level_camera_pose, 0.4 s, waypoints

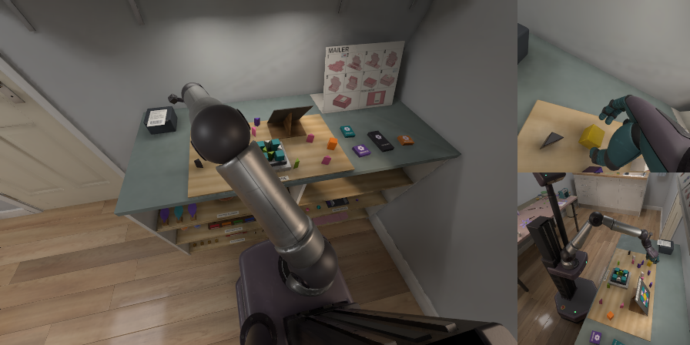R -205 525 645, 0 100 0, 15 0 99, 48, tips 15 15 124, 24 78 125, 6 78 125, -10 40 66, -21 39 59. Base. Head -12 54. Camera 1418, 0 81 58, 100 0 0
R449631411500600500515500599048t500500500i500500500m500500500r500500500l500500500 B500500500 E500500

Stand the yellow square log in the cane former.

R449635411500600500516500599037t500506500i500494500m500494500
